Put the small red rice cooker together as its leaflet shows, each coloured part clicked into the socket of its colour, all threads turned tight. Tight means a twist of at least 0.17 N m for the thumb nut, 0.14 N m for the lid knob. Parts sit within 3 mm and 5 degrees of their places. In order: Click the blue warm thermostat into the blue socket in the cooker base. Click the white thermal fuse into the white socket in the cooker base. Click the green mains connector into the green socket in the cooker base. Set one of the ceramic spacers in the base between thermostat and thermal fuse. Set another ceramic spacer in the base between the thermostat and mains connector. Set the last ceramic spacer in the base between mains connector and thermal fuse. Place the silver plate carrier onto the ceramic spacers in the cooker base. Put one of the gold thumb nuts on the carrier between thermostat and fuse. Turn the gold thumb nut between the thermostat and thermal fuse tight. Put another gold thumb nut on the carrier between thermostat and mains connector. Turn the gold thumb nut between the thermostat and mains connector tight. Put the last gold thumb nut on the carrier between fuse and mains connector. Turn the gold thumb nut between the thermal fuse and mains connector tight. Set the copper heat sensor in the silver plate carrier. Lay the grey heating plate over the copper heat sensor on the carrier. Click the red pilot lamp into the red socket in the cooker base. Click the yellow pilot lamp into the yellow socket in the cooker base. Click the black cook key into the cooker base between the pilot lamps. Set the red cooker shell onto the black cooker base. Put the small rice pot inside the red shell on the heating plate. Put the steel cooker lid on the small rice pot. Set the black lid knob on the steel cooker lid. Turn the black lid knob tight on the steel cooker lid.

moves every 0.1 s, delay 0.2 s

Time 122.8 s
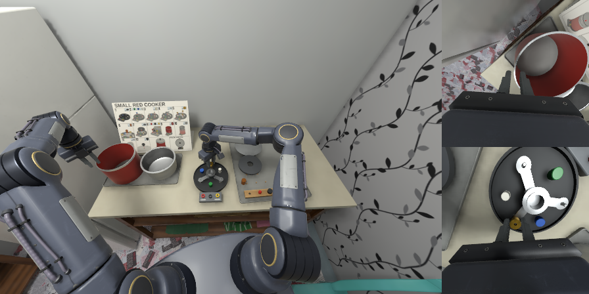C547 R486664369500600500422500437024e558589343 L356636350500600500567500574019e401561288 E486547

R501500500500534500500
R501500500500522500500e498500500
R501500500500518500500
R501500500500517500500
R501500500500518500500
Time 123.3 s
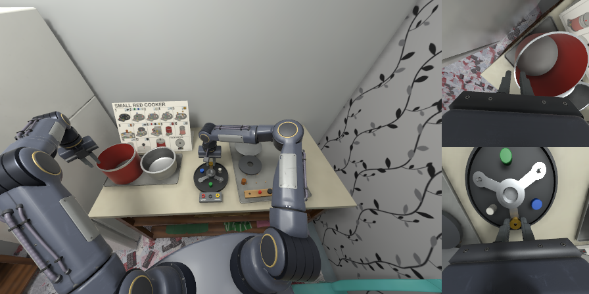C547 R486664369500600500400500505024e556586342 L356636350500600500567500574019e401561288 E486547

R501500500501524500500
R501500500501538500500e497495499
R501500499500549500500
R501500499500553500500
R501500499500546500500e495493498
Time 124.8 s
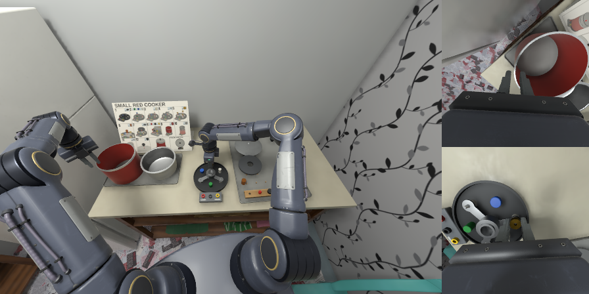C547 R485664369500600500515500599024e552576339 L356636350500600500567500574019e401561288 E486547

R501500499500553500500
R501500499500546500500e493494497
R501500499500532500500
R501499499500521500500
R501499499500518500500
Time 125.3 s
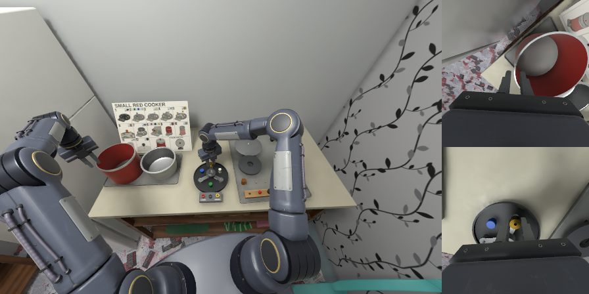C547 R486664370500600500590500544024e548571336 L356636350500600500567500574019e401561288 E486547

R501499499500518500500
R501499499500517500500
R501499499500524500500
R501500499500538500500
R501500499500548500500e491494496
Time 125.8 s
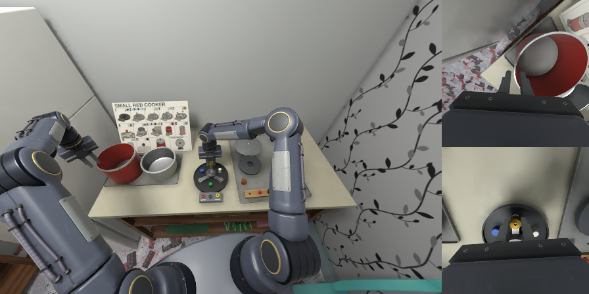C547 R486664370500600500600500508024e546569335 L356636350500600500567500574019e401561288 E486547

R501500499500552500500
R501500499500546500500
R501500499500533500500
R501499499500522500500
R501499499500517500500e498500500
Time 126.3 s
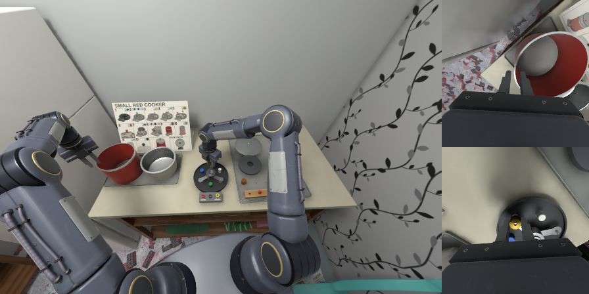C547 R486664370500600500574500432024e541564332 L356636350500600500567500574019e401561288 E486547

R500499499500517500500
R500499499500517500500
R500499499500514500500
R500499499500507500500
hold
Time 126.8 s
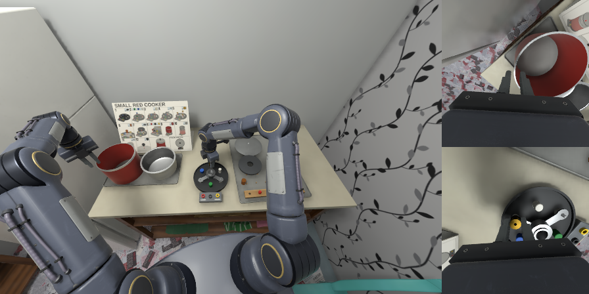C547 R486664369500600500544500410024e539563331 L356636350500600500567500574019e401561288 E486547

hold
R500499499500500500510
R500499499500500500508
hold
hold
hold
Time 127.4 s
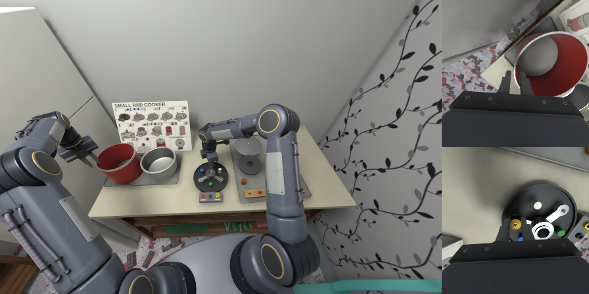C547 R486664369501600500538500407024e538562330 L356636350500600500567500574019e401561288 E486547

R502500499
R502500499500490500500
R501500499500469500500
R501500499500453500500e512510508
R501499500500448500500
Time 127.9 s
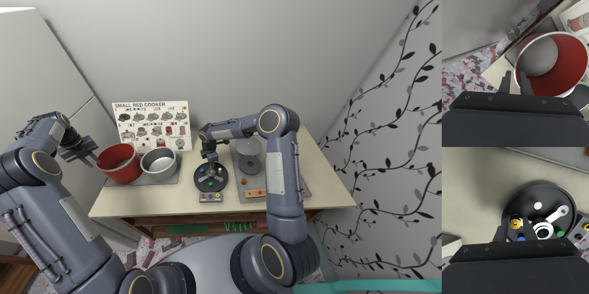C547 R486664369500600500543500410032e539563331 L356636350500600500567500574019e401561288 E486547

R501499500500447500500
R501499499500447500500
R501500499500446500500e511513508
R501500499499446500500
R501500500499446500500
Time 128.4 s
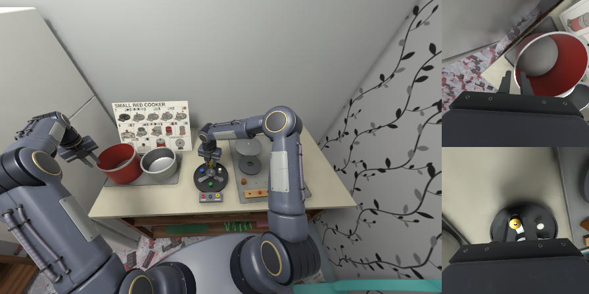C547 R486664369500600500598500482032e544567334 L356636350500600500567500574019e401561288 E486547

R501499500500447500500
R501499499500447500500e509512506
R501499499500446500500
R500500499500446500500
R500500499500446500500e507513506
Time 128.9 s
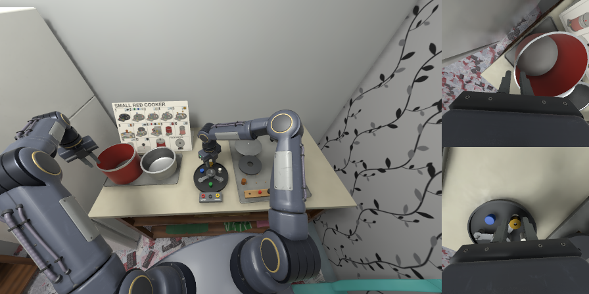C547 R486664369500600500568500573032e550573337 L356636350500600500567500574019e401561288 E486547

R500499499500447500500
R501499499500448500500
R501499499500447500500
R501500499500446500500e507514505
R501500499500446500500
